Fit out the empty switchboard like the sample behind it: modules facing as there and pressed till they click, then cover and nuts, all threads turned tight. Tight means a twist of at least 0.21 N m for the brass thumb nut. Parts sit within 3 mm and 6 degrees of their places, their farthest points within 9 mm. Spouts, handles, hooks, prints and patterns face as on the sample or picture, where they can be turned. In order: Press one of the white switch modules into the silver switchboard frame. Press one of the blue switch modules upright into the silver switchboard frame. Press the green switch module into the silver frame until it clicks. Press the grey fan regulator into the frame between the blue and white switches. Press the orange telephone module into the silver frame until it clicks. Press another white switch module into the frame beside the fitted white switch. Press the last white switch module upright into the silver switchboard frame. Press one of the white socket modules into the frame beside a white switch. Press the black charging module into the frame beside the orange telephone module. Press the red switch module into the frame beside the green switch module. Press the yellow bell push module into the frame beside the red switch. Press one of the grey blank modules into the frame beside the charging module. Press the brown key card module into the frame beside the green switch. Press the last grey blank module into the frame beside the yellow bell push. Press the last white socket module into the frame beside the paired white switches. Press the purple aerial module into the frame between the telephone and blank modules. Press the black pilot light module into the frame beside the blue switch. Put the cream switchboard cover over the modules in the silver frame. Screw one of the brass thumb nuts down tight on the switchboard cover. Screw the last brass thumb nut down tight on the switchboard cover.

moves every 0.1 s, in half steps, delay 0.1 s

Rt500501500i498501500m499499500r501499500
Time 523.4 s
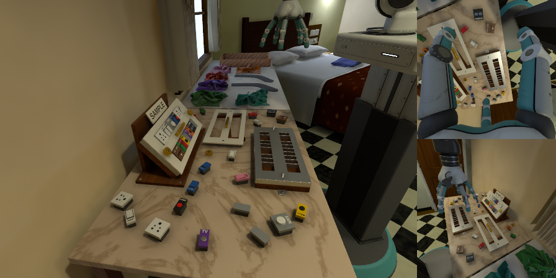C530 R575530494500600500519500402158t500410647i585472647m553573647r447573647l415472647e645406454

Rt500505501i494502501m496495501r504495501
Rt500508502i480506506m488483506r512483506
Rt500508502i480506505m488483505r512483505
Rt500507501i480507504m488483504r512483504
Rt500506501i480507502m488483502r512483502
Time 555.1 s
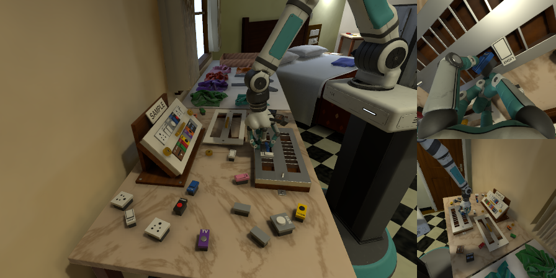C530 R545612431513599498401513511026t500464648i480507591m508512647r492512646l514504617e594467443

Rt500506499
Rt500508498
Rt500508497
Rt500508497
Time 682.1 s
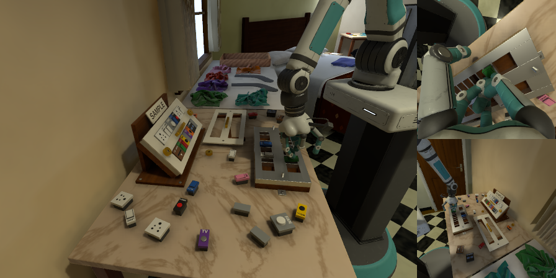C530 R571606408520598497403520515045t500443647i480507591m510515648r490513648l514504617e609460435

R497484503
R473488507
R454496508
R465500507
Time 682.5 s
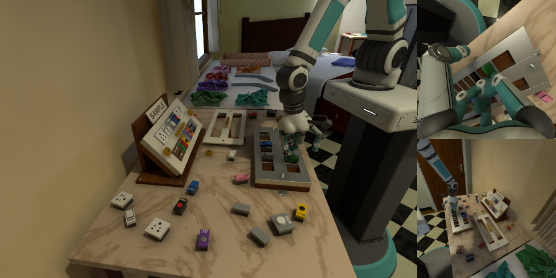C530 R568604408519598497403520515046t500441647i480507591m510515648r490513648l514504617e609459436

hold
hold
hold
hold
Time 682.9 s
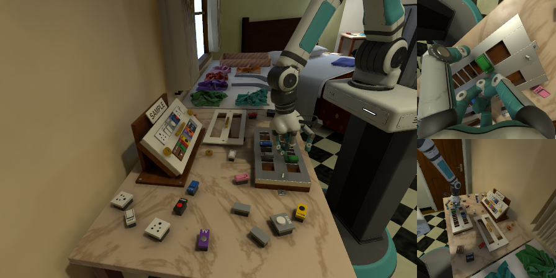C530 R564604409520598497403520515046t500441647i480507591m510515648r490513648l514504617e606461436

hold
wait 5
R528498497
R551500495
R538504496
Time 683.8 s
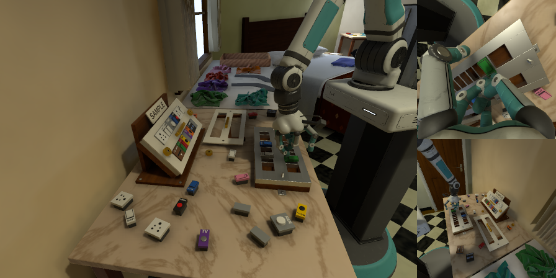C530 R568605408520598497403520515046t500441647i480507591m510515648r490513648l514504617e608460436

R512510501
R501518504
R501522504
R498530506
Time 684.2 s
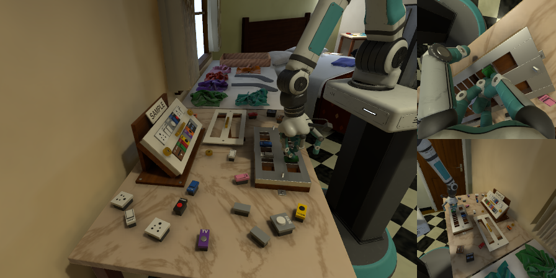C530 R570607408519598497403520515044t500441647i480507591m509513647r490512647l514504617e608460435

R498542506
R505542504
R513538499
R514536502
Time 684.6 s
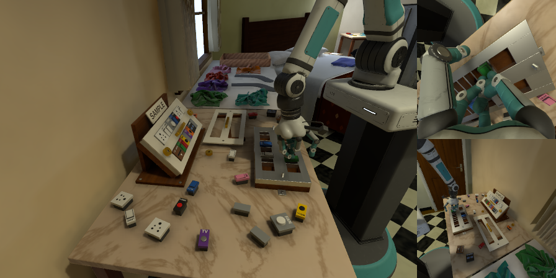C530 R568610408518598497403518515037t500441647i480507591m509502641r489501641l514504617e605461434

R511528505
R510494503
R515466500
R511470499t500502500m502507505r498506504
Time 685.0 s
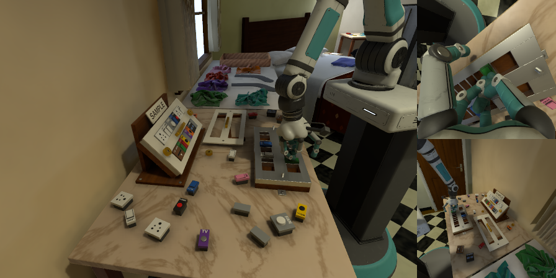C530 R570609408519598497403520515040t500441646i480507591m508510646r491509646l514504617e605462434

R506486502m501503501r499503501
hold
hold
R497496495500498500500t500498500
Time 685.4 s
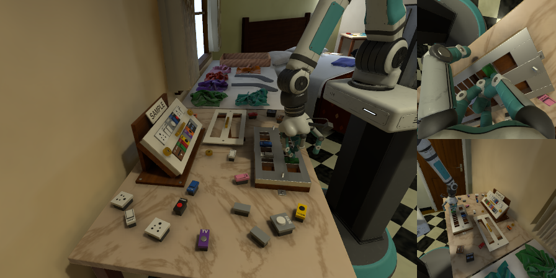C530 R571607408520598497403520515045t500443647i480507591m509515648r490513648l514504617e609460435

R493492486499496502500
R481486464501492504500
R465484437500488506500
R452486410500484508500
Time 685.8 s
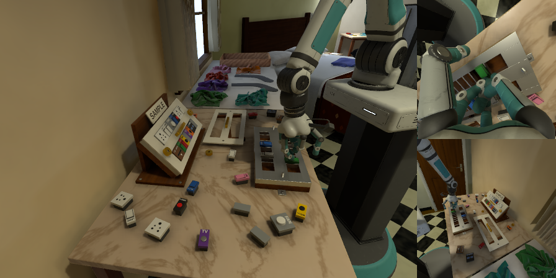C530 R567604401518598498402518510047t500441647i480507591m509515648r489514648l514504617e609460433

R444490392499480510500
R440502384499478512500
R438514384499478512500
R438522386499478512500
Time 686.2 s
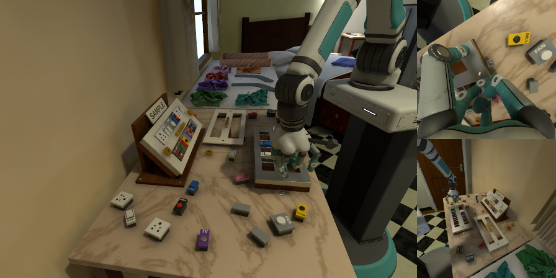C530 R554604377510599501401510495047t500441647i480507591m509515648r489514648l514504617e604466422

R439526388497478512500
R447526399495480509500
R455524413495484509500
R470518444498488508500
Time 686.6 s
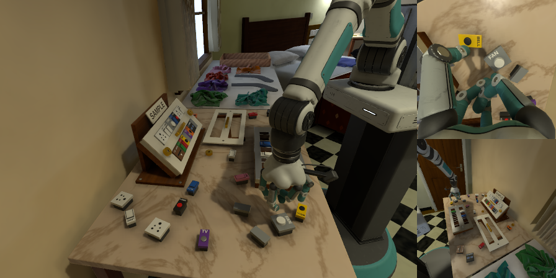C530 R541610353503600501402503479047t500441647i480507591m509515648r489514648l514504617e597480408

R485512473498494506500
R494504490497498503500
hold
R499498502
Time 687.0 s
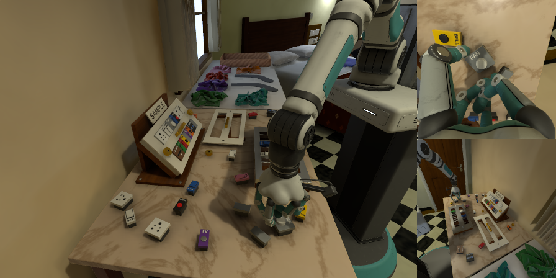C530 R538613346500600500403500475047t500441647i480507591m509515648r489514648l514504617e595486403

hold
R501500502t500501500l502501496
R501514502
R499526502
R499526502l502501497
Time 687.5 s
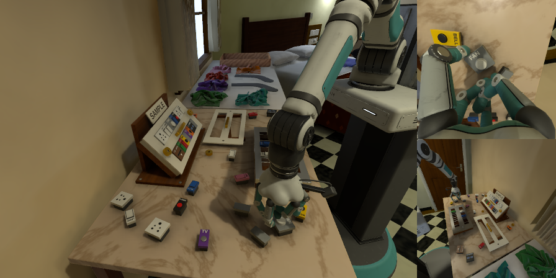C530 R538614346500600500403500475047t500441647i480507591m509515648r489514648l514504617e594487402

R501518502
R501508502
hold
hold
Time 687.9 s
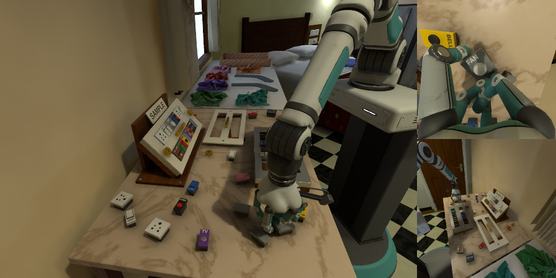C530 R537619346500600500403500475046t500441647i480507591m509515648r489514648l514504617e593490401

hold
Rt500507500m499496499r502498499
hold
Rt500506500m499497499r502498499
Rt500506499
Rt500506500
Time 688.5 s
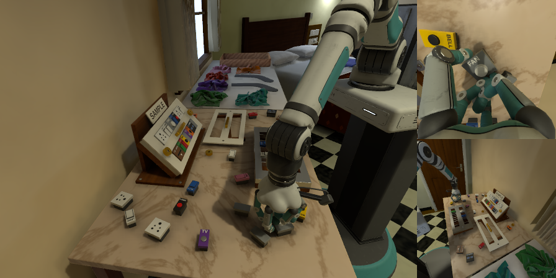C530 R537619346500600500403500475039t500448647i480507591m509512647r491512647l514504617e593490401

Rt500505500
Rt500505500
Rt500506499m500499499
Rt500507499r500498499
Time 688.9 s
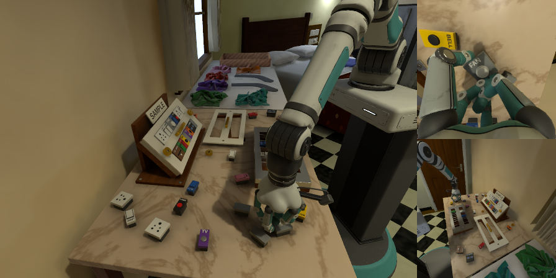C530 R537619346500600500403500475036t500452647i480507591m508512647r492512647l514504617e593490401

Rm500498499r500497499
Rt500507499m500497499
Rm500495498r499496499
R503494503t500511498m499494498r499495499l503502496
R504480509500492500500t500513498m499493498r500494499
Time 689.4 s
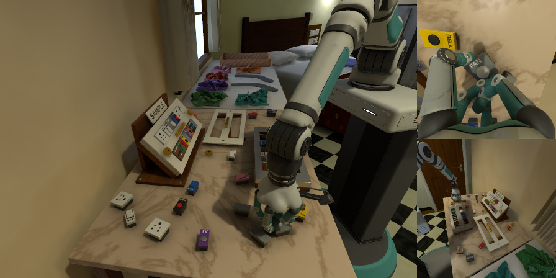C530 R538619346500600500403500475036t500454647i480507591m509513647r491513647l514504617e593490401

R505462520500482500500t500514497m499492497r500493498
R508434539500464500500t500515497m499490496r501491497
R511416557500446500500m500490496r500490496
R514424570500434500500t500514496
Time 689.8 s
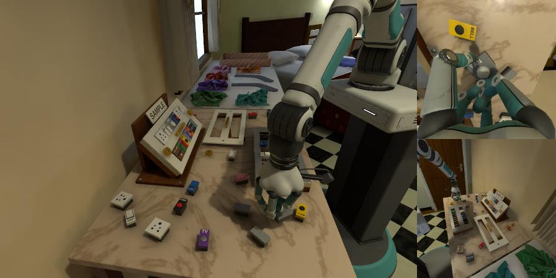C530 R539608352500600500411500455035t500456647i480507591m509514648r491514648l514505617e596483406

R518450578501426498500
R518474579502422499500
R516492579502422501500
R516498579500422500500
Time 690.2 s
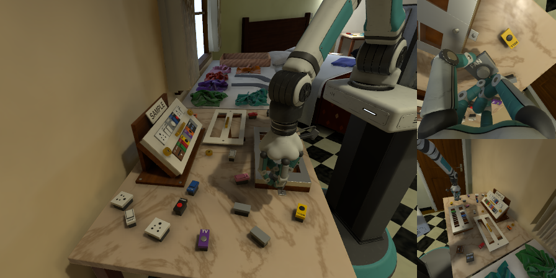C530 R542599369500600500449500414035t500456647i480507591m509513648r491513648l514505617e602470417

R517498581501422498500
R517498581502422501500
R516498579502422501500
R516498579500422500500
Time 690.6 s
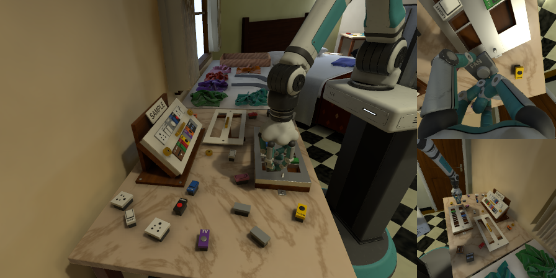C530 R546599387500600500506500400035t500456647i480507591m509513648r491513648l514505617e605464426

R518498579500422500500
R518498579502422501500
R516498579502422501500
R518498579500422500500
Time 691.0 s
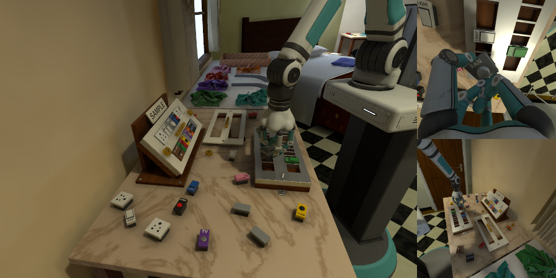C530 R549599404500600500562500421035t500456647i480507591m509513648r491513648l514505617e608460434

R518502579500424500500
R515510575502428501500
R513518566502434501500
R512518549500452500500
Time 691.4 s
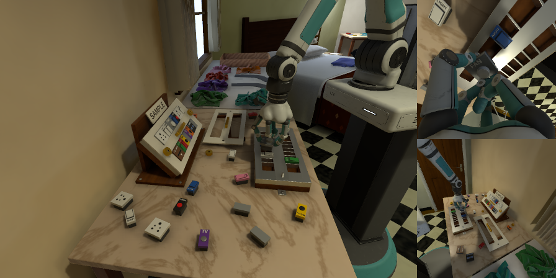C530 R552601421500600500594500466035t500456647i480507591m509513648r491513648l514505617e611458441

R509512529500472500500
R505504514502486501500
hold
R501498502
